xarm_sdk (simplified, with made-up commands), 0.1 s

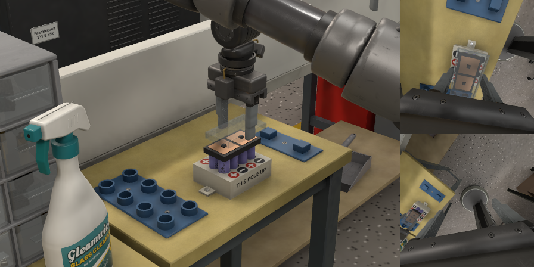R 399 -191 309, 0 0 -100, -52 -85 0, 110. L 510 171 112, 0 0 -100, -100 -5 0, 60. Camera -281 972 681, 66 -59 -46, -67 -74 -2
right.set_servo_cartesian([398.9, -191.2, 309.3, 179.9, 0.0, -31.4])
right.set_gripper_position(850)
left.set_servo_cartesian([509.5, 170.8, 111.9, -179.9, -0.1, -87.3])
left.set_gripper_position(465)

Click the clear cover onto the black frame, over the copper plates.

right.set_servo_cartesian([398.9, -191.2, 309.2, 179.9, 0.0, -31.4])
left.set_servo_cartesian([509.0, 176.9, 110.1, -180.0, -0.1, -87.3])
left.set_gripper_position(390)
